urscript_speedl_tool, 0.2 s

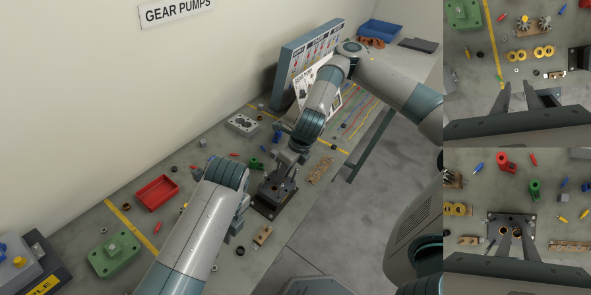R 239 678 570, -8 99 9, 72 0 69, 26. L 21 605 283, 0 100 0, 66 0 75, 34. Base. Camera 777, 3 69 72, 100 -4 0

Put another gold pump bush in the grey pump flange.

speedl(in_tool([0.001, 0.002, 0.019, 0.00, 0.00, 0.00]), a=5) # right
rq_move(255) # right
speedl(in_tool([0.000, 0.000, 0.000, 0.00, 0.00, 0.00]), a=5) # left
rq_move(188) # left
set_base([0.000, 0.000, 0.00])
